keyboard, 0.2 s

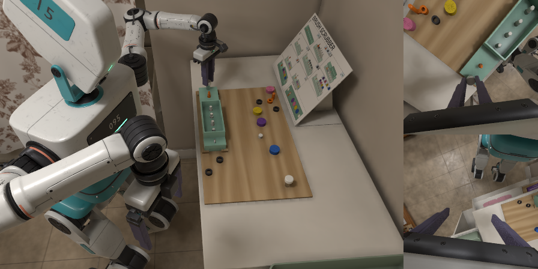R -103 642 349, 0 100 0, 42 0 91, 128. L 7 837 1092, 0 100 0, -62 0 -79, 27. Base. Camera 926, -2 73 68, 100 2 0

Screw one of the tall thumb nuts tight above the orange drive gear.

L> e22 x27
